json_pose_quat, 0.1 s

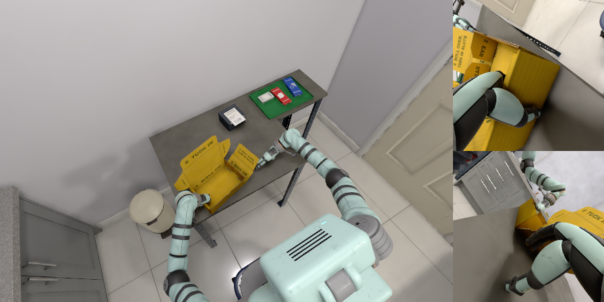R 555 -226 833, 14 41 -90, -14 91 39, 65, tips 13 0 104, 18 79 105, 4 78 106. L 532 134 819, 26 22 -94, -6 97 22, 3, tips 14 -32 104, 15 -48 104, 3 -47 104. Base. Camera 132 133 1852, 49 -20 -85, -48 -88 -7
{"right": {"position": [0.555, -0.226, 0.833], "rotation": [0.084, -0.056, 0.974, 0.204], "gripper": 0.065, "thumb": [0.013, 0.000, 0.104], "index": [0.018, 0.079, 0.105], "middle": [0.004, 0.078, 0.106]}, "left": {"position": [0.532, 0.134, 0.819], "rotation": [0.136, -0.015, 0.984, 0.112], "gripper": 0.003, "thumb": [0.014, -0.032, 0.104], "index": [0.015, -0.048, 0.104], "middle": [0.003, -0.047, 0.104]}, "base": [0.000, 0.000, 0.000]}

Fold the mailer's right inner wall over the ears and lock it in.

{"right": {"position": [0.560, -0.217, 0.839], "rotation": [0.093, -0.059, 0.972, 0.206], "gripper": 0.071, "thumb": [0.013, -0.003, 0.104], "index": [0.018, 0.082, 0.105], "middle": [0.003, 0.082, 0.105]}, "left": {"position": [0.531, 0.134, 0.820], "rotation": [0.137, -0.015, 0.984, 0.114], "gripper": 0.000, "thumb": [0.013, -0.061, 0.088], "index": [0.017, -0.031, 0.096], "middle": [0.003, -0.040, 0.101]}}
